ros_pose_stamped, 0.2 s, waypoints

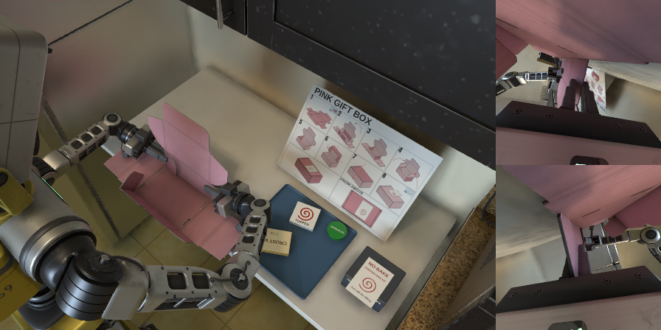R 476 -36 858, -4 95 -31, -99 -1 12, 2. L 469 158 855, 24 -93 -27, 95 28 -11, 11. Base. Camera 42 -587 1904, 44 40 -80, 67 -75 0
right_pose: {position: {x: 0.4756, y: -0.0356, z: 0.8578}, orientation: {x: -0.549, y: 0.595, z: 0.450, w: 0.378}}
right_gripper: {position: 0.0024}
left_pose: {position: {x: 0.4689, y: 0.1575, z: 0.8546}, orientation: {x: 0.450, y: 0.657, z: -0.399, w: 0.455}}
left_gripper: {position: 0.0108}
base: {forward: 0.0000, left: 0.0000, turn_left: 0.000}

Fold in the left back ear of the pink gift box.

right_pose: {position: {x: 0.4748, y: -0.0323, z: 0.8576}, orientation: {x: -0.548, y: 0.594, z: 0.449, w: 0.381}}
right_gripper: {position: 0.0000}
left_pose: {position: {x: 0.4730, y: 0.1572, z: 0.8542}, orientation: {x: 0.450, y: 0.660, z: -0.395, w: 0.454}}
left_gripper: {position: 0.0084}
base: {forward: -0.0001, left: 0.0000, turn_left: 0.000}
